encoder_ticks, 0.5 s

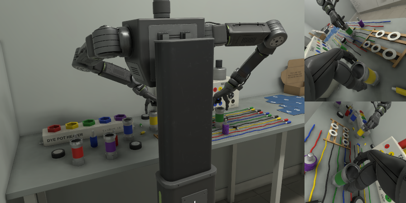R joints 79 112 -127 111 131 -34 -99, 220 -430 108, 0 0 -100, 54 84 0, 62, tips 13 2 105, 20 77 105, 5 77 105, -9 33 55, -18 33 50. L joints 77 12 -114 91 101 -32 -40, 374 -100 108, 0 0 -100, 31 95 0, 62, tips 13 -2 105, 20 -77 105, 5 -77 105, -8 -34 55, -18 -33 50. Torso joints 898. Base. Camera -825 452 528, 88 -40 -27, -43 -90 -4
2944,3319,604,3311,3544,1657,924,62,13,2,105,20,77,105,5,77,105,-9,33,55,-18,33,50,2927,2180,748,3084,3198,1685,1590,62,13,-2,105,20,-77,105,5,-77,105,-8,-34,55,-18,-33,50,898,0,0,2048

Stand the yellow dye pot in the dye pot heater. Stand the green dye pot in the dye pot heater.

2948,3315,596,3307,3548,1662,918,56,13,7,105,20,72,105,5,71,105,-9,33,55,-17,33,50,2927,2180,742,3085,3193,1694,1593,56,13,-7,105,20,-72,105,5,-71,105,-8,-34,56,-18,-33,50,897,0,0,2048
